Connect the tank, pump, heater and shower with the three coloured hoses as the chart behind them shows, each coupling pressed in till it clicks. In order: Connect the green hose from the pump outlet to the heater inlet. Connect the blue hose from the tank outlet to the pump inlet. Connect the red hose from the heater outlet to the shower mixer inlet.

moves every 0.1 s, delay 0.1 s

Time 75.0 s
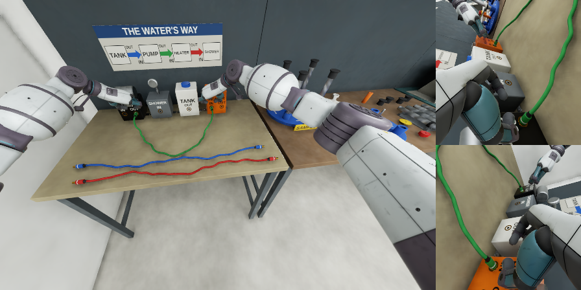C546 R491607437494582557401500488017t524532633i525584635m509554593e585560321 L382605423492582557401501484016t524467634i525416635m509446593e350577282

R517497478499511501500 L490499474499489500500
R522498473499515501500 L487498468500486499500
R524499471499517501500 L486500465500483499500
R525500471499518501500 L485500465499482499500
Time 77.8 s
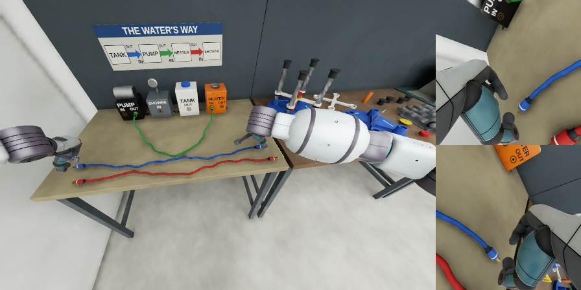C546 R551621373548587506487500599016t524533633i525584635m509554593e631567291 L345621346452588494513500401016t524467634i525416635m509446593e325527228

hold
R500501500 L500500500
R500505501 L502504502
R501511501500501500500 L505508503499501500500
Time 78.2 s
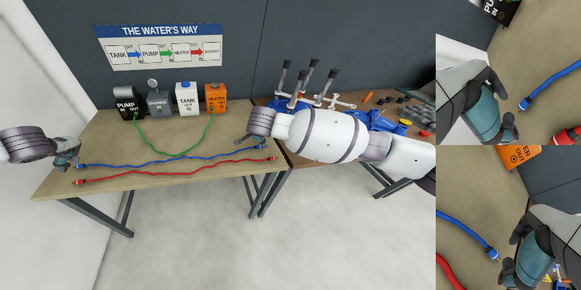C546 R551621374548587506487500599016t524533633i525584635m509554593e630568292 L345621346452588494514501401016t524467634i525416635m509446593e324528229

R501519501 L506517504
R501525502500501500500e498509498 L504522503500501500500
R501525501e498508498 L502523502
R500520500t500501500i500498500 L501518501t500499500i500502500
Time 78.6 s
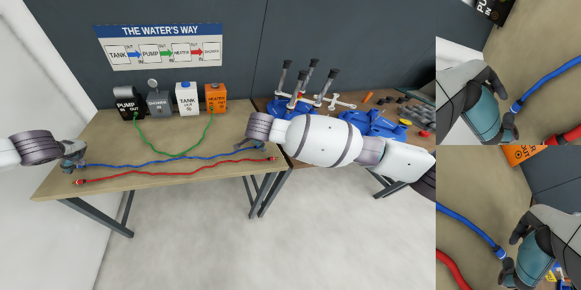C546 R551630374548587505488500599016t524533633i525584635m509554593e629572291 L347629347452588494513500401016t524467634i525416635m509446593e324534231

R500512499t500504500i500495500 L501512500t500496500i500505500
R501506500 L500506499
Rt500504500i500495500 Lt500496499i500505500
Ri500495501 Li500505500
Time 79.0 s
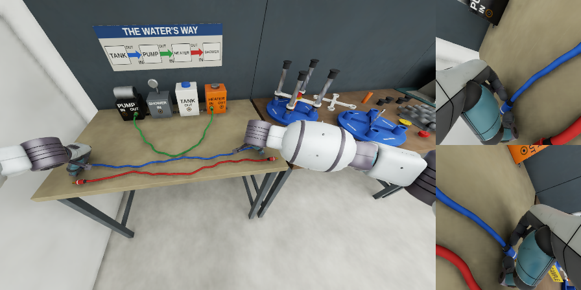C546 R551634375548587506488500599011t524536633i526581635m509554593e629573291 L347633348452588494513500401011t524464634i526420635m509446593e324536232

Lt500498500
Rt500502500i500496501 Li500504500
Rt500502500i500495501 Lt500498500i500504500
Rt500502500 Lt500497500i500504501
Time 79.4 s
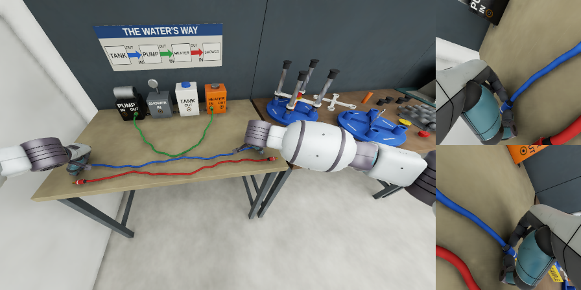C546 R551634375548587506488499599007t524538633i526577635m509554593e629573291 L347633348452588494513501401007t524462633i526424635m509446593e324536232

Rt500503500i500495501 Lt500496500i500504501
Rt500500499i500499500 L500502500t501495498i501504499
R501502499t501511495i502490495m500500498 L500499500t502484492i503514492m500500497
R501497499t503521488i504481488m500499496 L500495500t504474484i505523484m500501496
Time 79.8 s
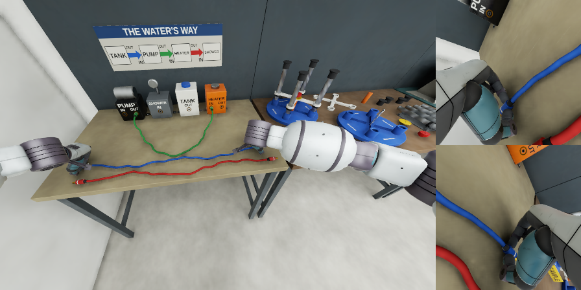C546 R551633375548587506488499599004t524539634i527574635m509554593e629573291 L347632348452588494513501401004t524460634i527426635m509446593e324536232

R500488501t504529483i506474483 L499487502t504474484i505524483
R500480503500501500500t504526485i505476484m500500496 L499480503t504476487i505523485m500500496
R499479505t503524488i504477486m500500496 L499479505t503480490i503520488m500500496
R499482506500500500500t504520490i504480488m500500496e499489505 L499482506t503484492i503517491m500500496
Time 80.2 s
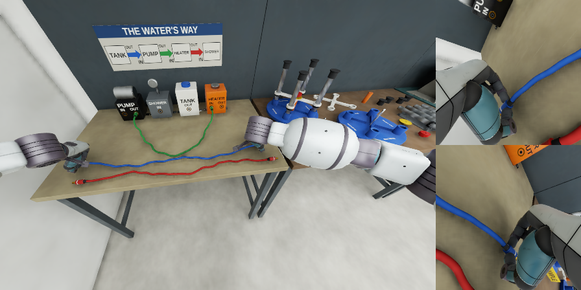C546 R551629375548587506489500599001t524541632i527574635m509553589e629572291 L347628348452588494513500401002t524458633i527426635m509446588e324534231

R499487506t503516492i503483491m500500496 L499488506t502487494i502514493m500500496
R499492504t502513494i502486493m500500496 L499492504m500500496
R500497502t502513494m500500496
Li503514492m500500496
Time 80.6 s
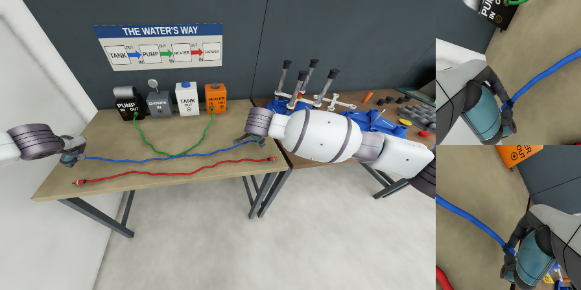C546 R551624377548587506488500599002t524541633i527573635m509554583e629568293 L346622350452588494513500401002t524459633i527427636m509446582e324533231

Rm500501497 L500500500
hold
R499500501 L500500501500501500500m500498499
R498498504500498500500m500502498 L500499503500502500500
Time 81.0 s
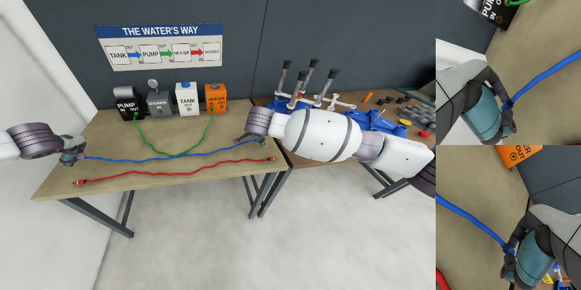C546 R551623377548587506489500599002t524541633i527573636m509554580e629568293 L346622350452588494512500401002t524459633i527427636m509446579e324533231

R495495509500496500500 L500497507500504500500
R490491516501493500500 L500494513501507500500
R485489523501490500500 L499491518502510500500
R478487528501486500500 L500490523502513500500
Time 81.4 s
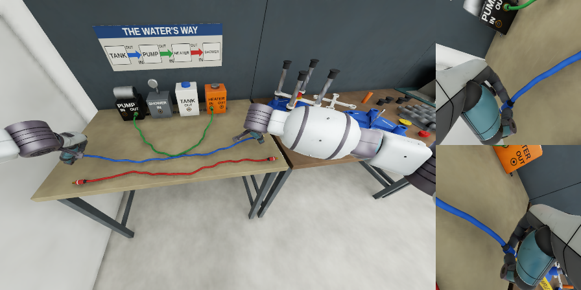C546 R548621382548587510481499598003t524541633i527573636m509556578e626567296 L346620354452587498505501400003t524459633i527427636m509444579e324534231

R473486530501484499500t503514493i503485491e488489514 L501489526502516500500t503485493i503516491
R470486529501482499500t503517491i504482489e486488515 L502489527502518499500t503482491i503518489
R469488526501481500500t504520489i505480487e487491513 L501490526503518499500t504479490i504521487
R468489524502481500500t504523487i505477485e487494511 L502490525503518499500t504477488i502523485
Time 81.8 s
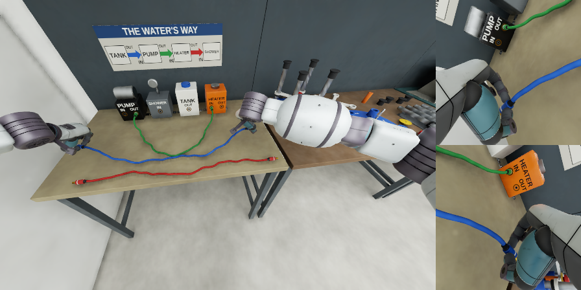C546 R538616394546586519462500593003t524541633i527573635m509556578e622563300 L347616364452587509485503401002t524458633i530427636m509444579e324535232

R467491522502481500500t505526486i506475483e487494511 L503491524503518499500t505475486i502525482
R467492521502481500500t505528483i507473480e486494511 L504491524503518500500t506471483i506528479
R467494519501481500500e487495510 L504494524503518500500
R466494518501481500500e485495511 L504493524503518499500
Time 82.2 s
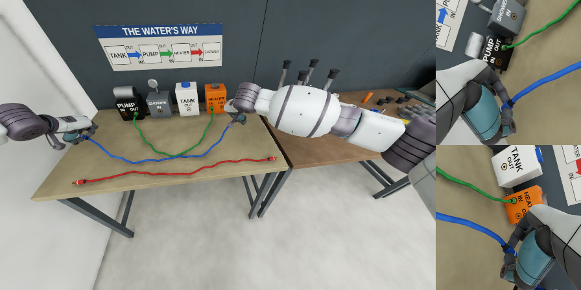C546 R525612404540585533439499579003t524541633i527573635m509556578e616561306 L348612375457587524460506408002t523458633i527427636m509444579e324538234

R466495517501481500500e485495511 L505494523502518499500
R465496516502480500500e484494511 L506495523502518500500
R466496516502480500500 L506494524503518500500
R465496515501481500500 L506495524503518500500
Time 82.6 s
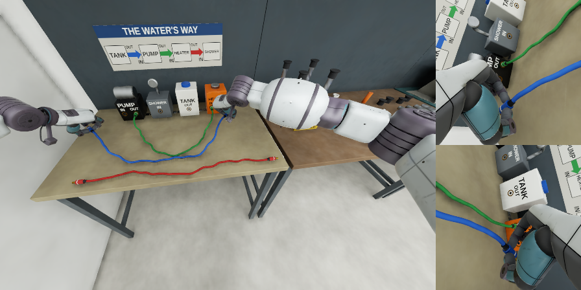C546 R510609412531585544420498559003t524541633i527573635m509556578e609558311 L351609385465586537438509422002t523458633i527427636m509444579e325545237

R465497515501481500500 L507496524502518500500
R463497515501481500500 L508497524502518500500
R463498514501481500500 L508496524503518499500e511529525
R462498514501481500500 L509497525503518500500e514530530
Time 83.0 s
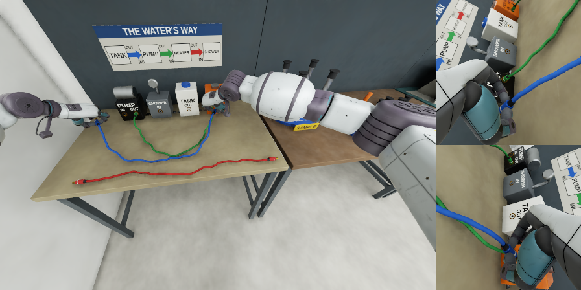C546 R493608420516583553405498532003t524541633i527573635m509556578e597555317 L355607397478584549418511443002t523458633i527427636m509444579e330560248

R461498514501481500500 L509496526503518500500e517529534
R460498515501482500500 L511498526502518500500
R459498516501482499500 L510498527502517500500
R459500515501483499500 L510499527502516500500
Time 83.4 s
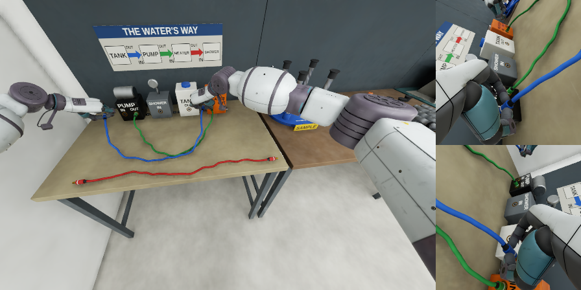C546 R478607425504583556400499509003t524541633i527573635m509556578e586555322 L359606407490583556408514464002t523458633i527427636m509444579e335570259

R461500513502486500500 L509499526502514501500
R467500511502491500500e462503507 L509499522501510501500
R474499510501495500500 L508498519501506501500
R482498507 L506498514500503500500t506473485i506527480
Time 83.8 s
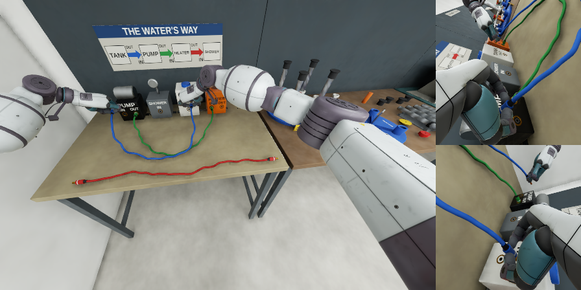C546 R461607431493582557401499489003t524541633i527573635m509556578e568558325 L363606417502581559402514484002t523458633i527427636m509444579e346576275

R489499504 L504499509t506477488i505524483m500499498
R495499502t504527484i506474481 L502500505500500501500t505480490i504521486m500499497
Rt504523487i505477484m500500499 Lt504484493i504517489
Rt503519490i504480487m500501497 L500500500t503487494i503514491m500500499
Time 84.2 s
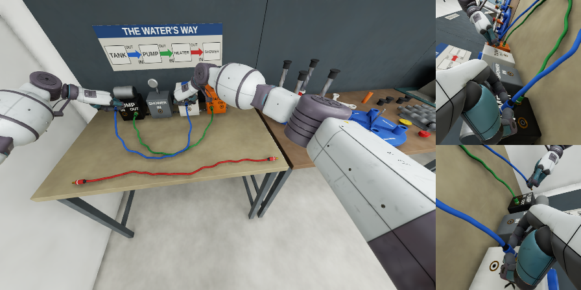C546 R456607434492582557401499487003t524541633i527573635m509556578e560558326 L365605422504581559402514487003t525459634i527427635m509443576e350576281

R500500500t503515493i503483490 Lt502487494m500500501
Rt502512495i502486492m500500499
Rm500499501
Lm500501501
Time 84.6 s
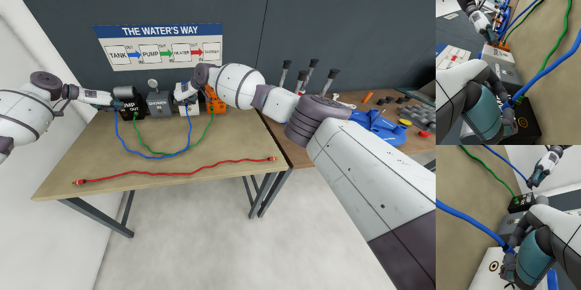C546 R456607434492582557401499487003t524541633i527573635m509557576e560558327 L365606422503581559402514487003t526459634i527428635m509443577e349577281

R500502500 L500502500499500500500
R501507500499499499500m500500502 L499506500498501499500
R503515502496499499500 L498514501495502499500
R505523504493500499500 L496523502491503499500
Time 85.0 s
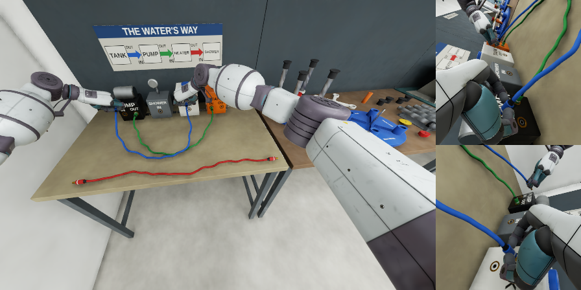C546 R456608434492582556401500487003t524541633i527573635m509556577e560559327 L365607422504582558402514487003t526459634i527428635m509444578e350577282

R507528505493500499500 L495528503489503499500
R506527505494500498500 L496526504490503499500t501485494i503515491m500500501e519494526
R504521505496501499500 L498520505493502500500t501482492i504518489e516494521
R500512504498501499500t502514494i503485491 L500511505t502479490i505520487
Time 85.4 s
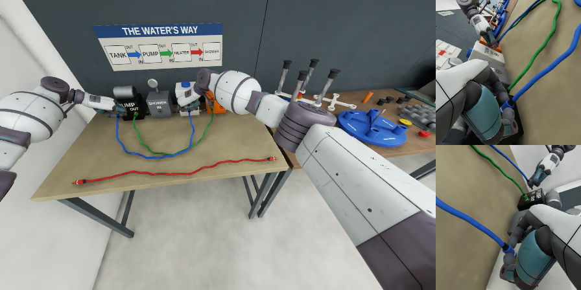C546 R458620435494588548401500486003t524541633i527573635m509556578e551564326 L363619422509589545402515490003t526459634i527428635m509444578e358575293

R499506503 L501506503
R499500502 Lt502483492i504517489m500499498
R499500500500500500500t502513495i502486492 L500501500t501487494i503514491m500499499
hold
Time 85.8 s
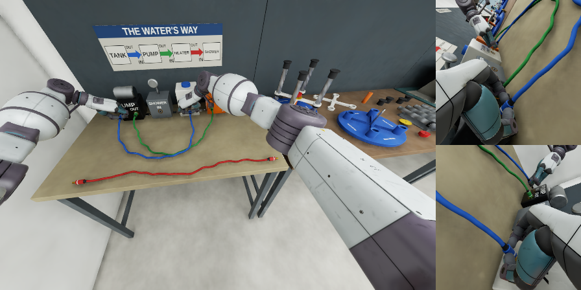C546 R458622436494588547401501487003t524541633i528573635m509556578e549564326 L364621424508590544401514490003t526459634i527428635m509444578e360575295

Lm500501501
Rt502513494
R500500501
R499500502 L502501502
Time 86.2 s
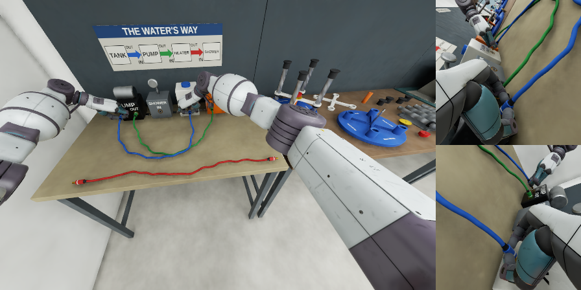C546 R458622436494588547401500487003t525541633i527573635m509556578e549564326 L364621424508590544401514490003t526459634i527428635m509444578e360575295

R498501504 L503503504
R497502504e490495502 L503504505
R497503504e490495502 L502503505
R497502504e490494502 L502502505
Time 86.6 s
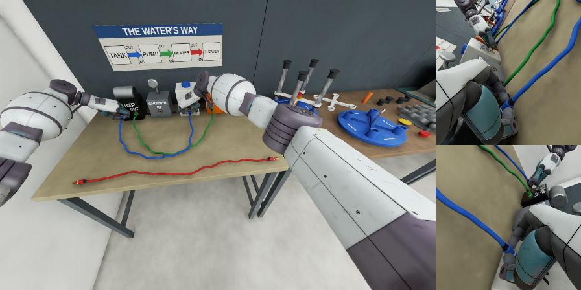C546 R457622438494588547401500487003t525541633i527573635m509556578e546563326 L365622425508590544401514490003t526459634i527428635m509444578e361576296

R496502504e489495500 L502501505
R498500505 L501500505
R500500505 L500499505
R500499504501499500500 L499499504501500500500t500487494
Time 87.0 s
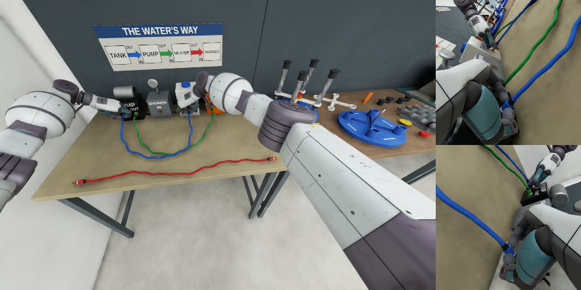C546 R456623440494588547401500487003t525541633i527573635m509556578e541561326 L365623427508590544401514490003t526459634i527428635m509444578e364575299

R500498504502498500500 L498497504503500500500t500484493i504516490
R500498505502497501500t501516493i503484490 L498497504505500501500t500481491i504519488
R500498505502497501500t501519491i504481488 L499498504506500501500t500478489i503521486
R501498505503498500500t501522489i505479486 L501500504506500501500t500475487i500523484
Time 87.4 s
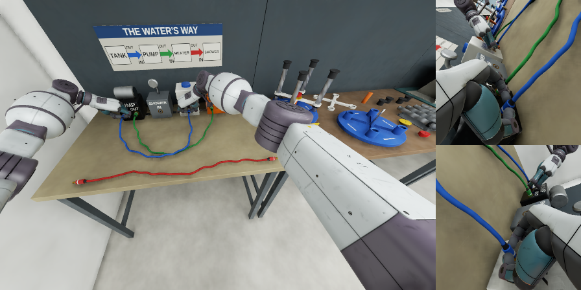C546 R456623441492587548401500484003t527540634i527573635m509556578e539562326 L364622428508588548401514490003t527459634i531428635m509444578e363576298

R501499505503498500500t500525486i505477484 L500499505505500500500t502472484i504526481
R501499505t501528484i506474482 Lt502471483i505527480
Rt501529483i506473481 L500498503
L499498503501500500500
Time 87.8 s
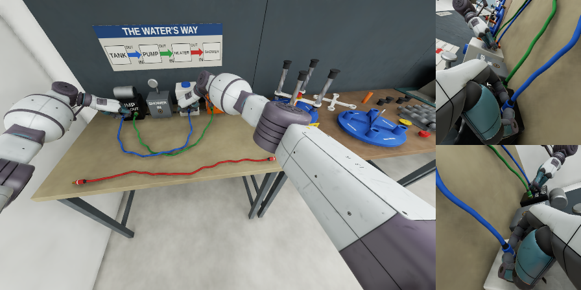C546 R456623442490586551402500481003t527541634i527573635m509556578e539562326 L365622429507585552401514491003t526459634i527428635m509444578e362577296

Ri506473480
Rt500522488i504479486 Lt501477488i504522486
R501499501t500508497i501492496 L500499502t500492497i501508496
R501499500501501500500t500499500i500500501 L500499501501499500500t500501500i499500500
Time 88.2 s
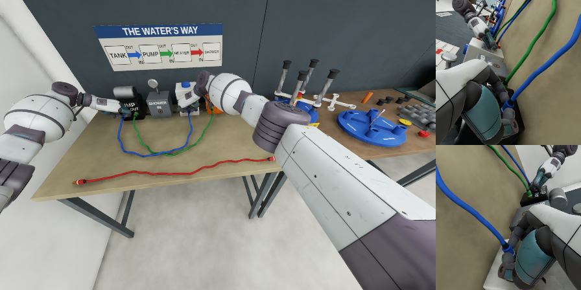C546 R456623442491586551402500481003t527541634i527573635m509556578e539562326 L365622429507585553401514491003t527459634i528428635m509444578e362578296

R501500499501502500500i500501500 L500500500502498500500i500499500
R502501498502502501500t500499500 L500501498502498500500t499501500i500499500
R501503495503503501500t500499499i500501499 L500504495502497500500t499501500i500499500
R502504491503504501500t500497499i499503499 L501504491503496500500t500503500i500497500
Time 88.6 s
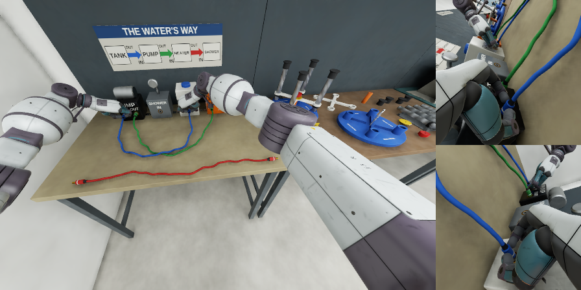C546 R456623441492584554401500485006t527539634i527575635m509556578e546563326 L365622428505583555402514488006t526462635i527426635m509444578e359580291

R502504487503503500500t500496500 L502505487503496501500t500504499i500496499
R502503487503502501500t497501499i500499500m500498515e528499499 L501503487503497501500t499493497i501504498m500501514
R501502490502501501500t497502500i500496501e519498500 L501501491t500479491i503517492m500501511
R501501495t497502500 L501500495t502469485i505526486m500500506
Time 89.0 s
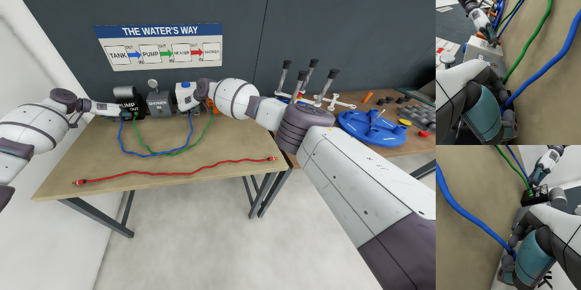C546 R457624437494582557401500488007t526537633i527576635m509554586e554564326 L365623424502581558402513484004t526461633i528426634m509446585e354583284

Ri500495500 L501501499500500499500t499503501i499497502m500500505
Ri501495500 Lt500495498i500505499m500500502
R500499501i501495500 L500500500500501500500t502484491i503515492m500500499
R500499502500499500500i500495500 L500499502t503473484i505525484m500500496
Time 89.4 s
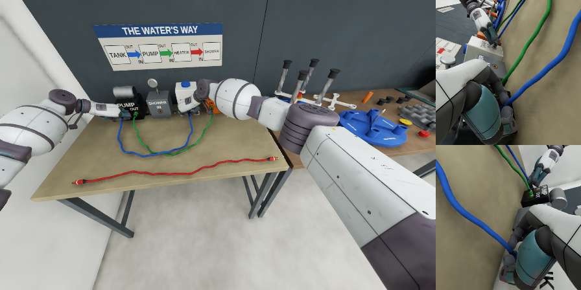C546 R457624436493582557401500488003t524538634i527570636m509554593e557563326 L365623423502581558402514484000t525456632i528431633m509446591e353583282

R499500504500497500500i500494499 L500500504500503500500t504473484i506525484m500500496
R499501506500496500500 L499500506500504500500i505524484m500500496
R500501508500496500500i501495499 L499500508501504500500m500500496
R501500510500496500500t501508498i501496498m500500499 L499500509501504500500t503473484m500500496
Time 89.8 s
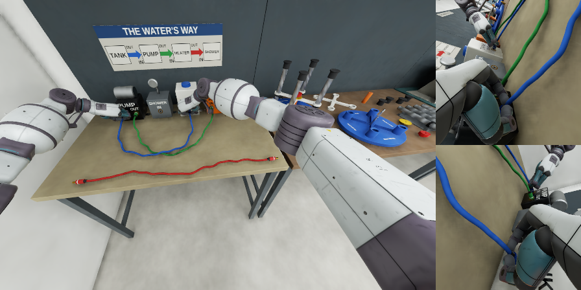C546 R456624437491582557401500484002t524538634i528565635m509554593e554564326 L365623425505581558402514489000t525454631i528432633m509446585e355583285

R501500512500496500500t502520492i503486491m500500496 L499501511501504500500m500500496
R500501514500496500500t503530485i505477483 L499501513500504500500t503473484m500500496
R500502515500496500500t504532482i506474480m500500496 L499501515500504500500i505524485m500499497
R500500516500496500500m500500496 L499501517500504500500m500499498
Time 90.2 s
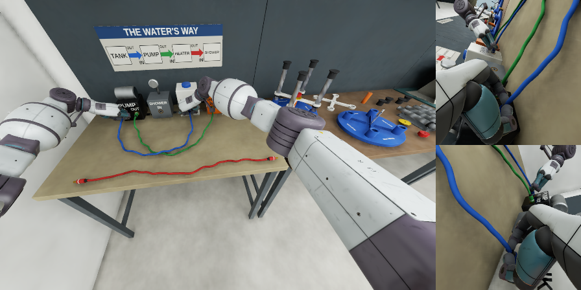C546 R456624440487582556403500478000t526541632i528564633m509554589e547566327 L364623427509581559401514495000t527454630i528433631m509445580e358582291

R499500516500496499500i505475482m500500496 L500501519501504501500t502474486
R499500517500496499500m500500496 L500501520501504501500
R500499517i505476484m500500496 L500502517500503500500i505522487
R500499516500499500500m500500496 L500502516
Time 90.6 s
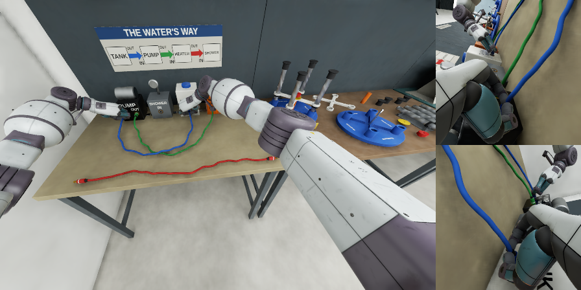C545 R455625441485582555404500474000t527541631i529564632m509554585e543566327 L364623429510580559401513499000t529451629i528434631m509444579e361581295

R502499511500503500500m500500496 L501502510499497500500e498496499
R502498505500507499500 L502503504499493500500
R503498500499508499500m500501497 L503503498498492499500
R503499497499507500500t502529484 L503503495498493499500t501477487
